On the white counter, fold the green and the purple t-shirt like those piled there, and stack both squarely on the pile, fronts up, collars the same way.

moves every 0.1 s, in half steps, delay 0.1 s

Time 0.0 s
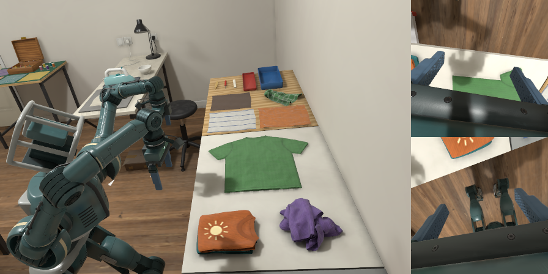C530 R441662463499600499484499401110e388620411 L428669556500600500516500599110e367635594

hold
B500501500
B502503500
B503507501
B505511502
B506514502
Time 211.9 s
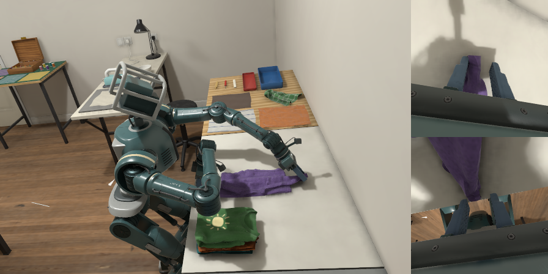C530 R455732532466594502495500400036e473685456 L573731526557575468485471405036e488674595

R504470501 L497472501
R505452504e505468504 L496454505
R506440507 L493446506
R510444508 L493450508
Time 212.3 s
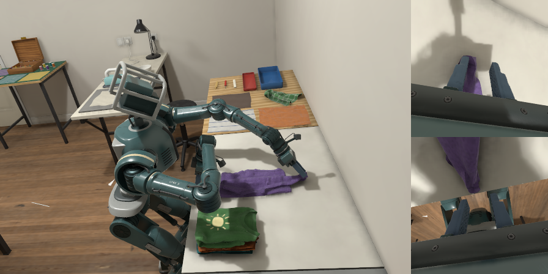C530 R456723533466594502495500400036e474679457 L572722527558575468485471405036e488669598

R512460509 L492466510
R517478511501500498500 L490482513501498503500
R520494514500500496503 L486496518504498506503
R529502520499500493500 L482502523507500509500
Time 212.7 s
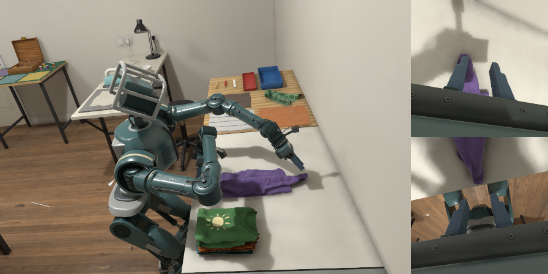C530 R459718535467595502495500400039e475676460 L569718530556577470487472405038e488665601

R535504527500500489500 L479504526510500513500
R539504531500500485500 L476504533513498516500
R543504532500500483503 L473504535515498521503
R547504534498500482500 L471504536517498522500
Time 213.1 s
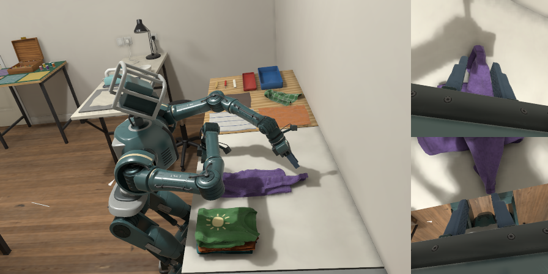C530 R467718541477597501495500400042e478674466 L564718536547585477490479403042e488663604

R549504534498500482500e510482534 L470504538518498524500e496490494
R546504536499500480500 L471504540518498524500e497492492
R545504533501500481503 L474504537517500522503e500496489
R542504530500500483500 L476504533516500519500
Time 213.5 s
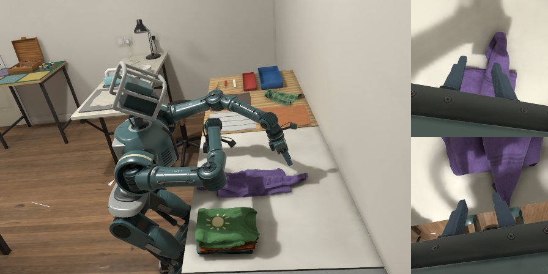C530 R477720549490599500495500400045e480671474 L558719545532594489493491401045e487662603

R536502527500500485500 L477506530514498519500
R530502523499500487500 L481504525511498515500
R524502516499500491500 L486502518509498510500
R513502510 L492500510506500507500
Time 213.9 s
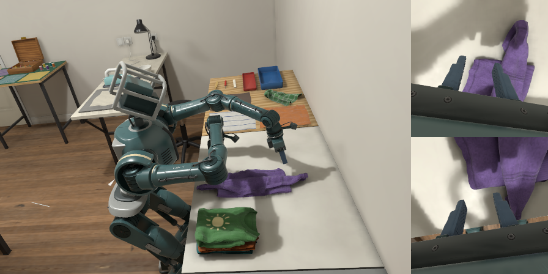C530 R484720553499600499495499400045e481670479 L554720550522598498495499400045e487662602

R503500503501500498500
L500502500
hold
R500500500
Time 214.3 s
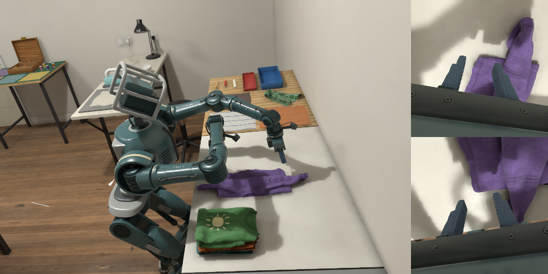C530 R484720554500600500495500400045e481670479 L554720550520598499495500400045e487662601

hold
R500506500498500499500 L499506497497500501500
R500518500496500500500 L494516493494500504500
R502530501491500501500 L488528491491500505500
R504540501489500500500 L485538490491500507500
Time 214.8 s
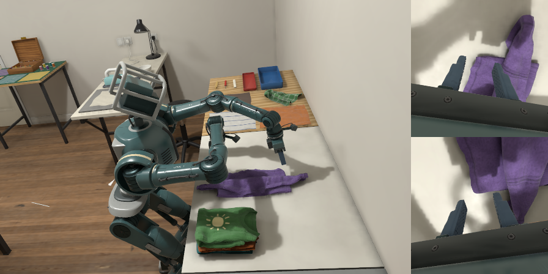C530 R485723554500600496495496400045e482671481 L553723549518598495495496400045e488664602

R502542501489500500500 L486540492490500509500
R502542501491500501500 L488540491491502507500
R502538501494500500500 L491536494494502504500
R500538500 L496534499e501512503
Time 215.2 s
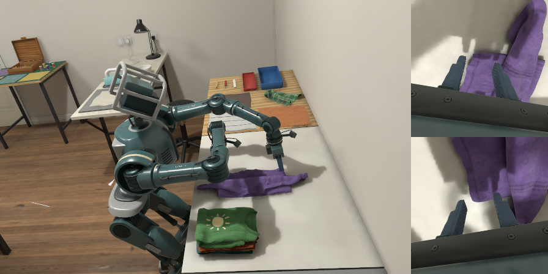C530 R485732554499599490495490401045e483674485 L550732547513599489494490401045e489669605

R500532500 L500528500
R500528500 L500524500
R500518500 L500516500
R500510500 L500508500
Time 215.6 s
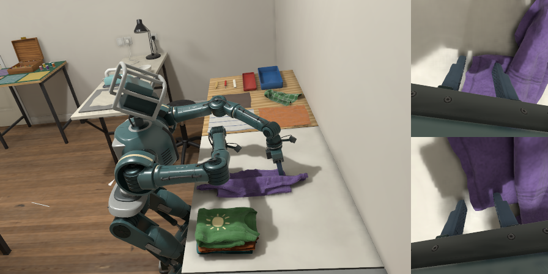C530 R485738554500599490495490401045e483677485 L550736547513598489494490401045e489671604

L500506500
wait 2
R501506498497502501497 L500506500500500500497
R501506496497502501493 L501506498500500500493
R500504494 L500506496497500501500
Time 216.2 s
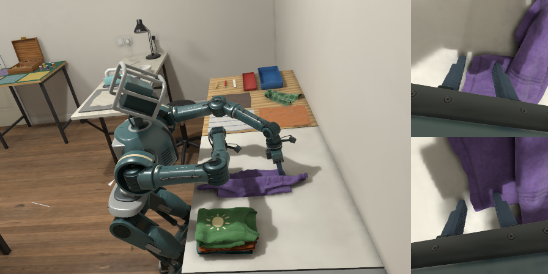C530 R485738555500600490495490401039e483677485 L550736548514599490494491401039e489671604

R500504489498500499495 L499506491497500501495
L500506489
R500504489497500501495 L499504487498500499493
R500504489 L499504487
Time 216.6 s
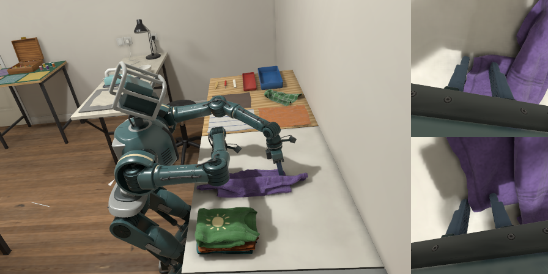C530 R485738554500600490494490401030e483677484 L550736547513599490495490401030e489671604

R500504489497500501493 L500504489497500501496
R500504489 L500504489
R500504489498498499496 L500504489498502499494
R500504489 L500504489
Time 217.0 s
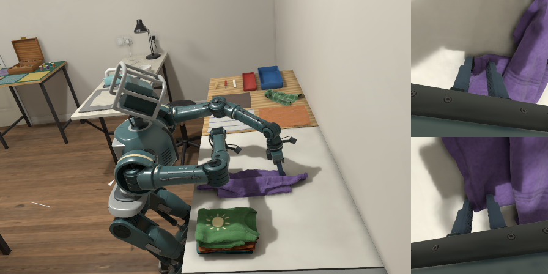C530 R485738553499600490494490401021e483677483 L550737546513599489495490401021e489671603

R500504489497500501494 L500504489500500500496
R500504489 L500504489
R500502489498500499496 L499504491497500501494
R500502489498500499500 L499502491
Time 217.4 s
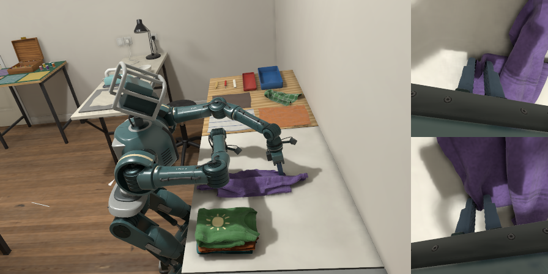C530 R485738551499599490495490401012e482677481 L550737544513599490495490401012e489672601

R501502492500500500494 L500502494500500500495
R500502494499500502494 L500502494500500500495
R500504494 L500504494
L501504496500500500500
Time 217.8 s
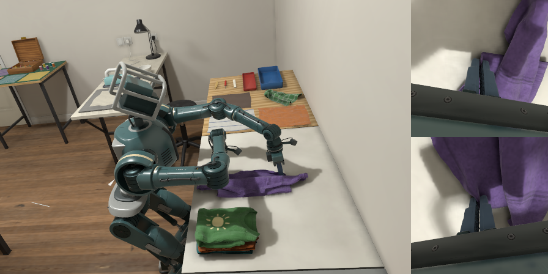C530 R485738550499599490495490401005e482677480 L550737543513598489494489401004e489672600

hold
R499504497500500500490 L500504500500500500490
hold
hold
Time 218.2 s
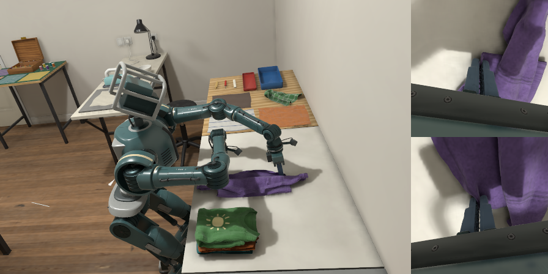C530 R485738549500599490495490401004e482677480 L550737542513598488494489401004e489672600

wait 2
R497488501503500499500 L502488505505500498500
R496470505506500500500 L504472510509498493500
R496454509511500500500 L505454515511498489500
R496446511513500499500 L505446519511498489500e493454508
